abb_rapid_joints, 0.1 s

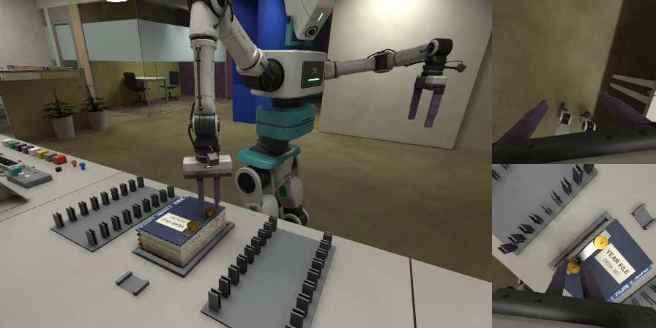R joints -3 130 -78 121 147 -11 173, 105 -554 96, 0 0 -100, -68 -73 0, 29. L joints 100 36 -88 83 -83 99 -103, 520 201 302, 0 0 -100, 49 -87 0, 128. Torso joints 385. Base. Camera 582 -1011 512, -56 74 -38, 79 61 1
T_ROB_R: MoveAbsJ [-3.2,130.4,-77.8,121.2,147.2,-11.1,173.2], vmax, fine, tool0;
T_ROB_R: g_MoveTo 28.5;
T_ROB_L: MoveAbsJ [100.5,35.9,-87.6,83.2,-82.5,99.5,-102.8], vmax, fine, tool0;
T_ROB_L: g_MoveTo 128.0;
Set_torso [385.4];
Set_base [0.0,0.0,0.0];

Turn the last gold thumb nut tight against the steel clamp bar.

T_ROB_R: MoveAbsJ [-3.3,130.3,-77.7,121.1,147.0,-11.0,173.0], vmax, fine, tool0;
T_ROB_R: g_MoveTo 38.5;
T_ROB_L: MoveAbsJ [100.5,35.9,-87.6,83.2,-82.5,99.5,-102.7], vmax, fine, tool0;
Set_base [-0.2,0.1,0.0];
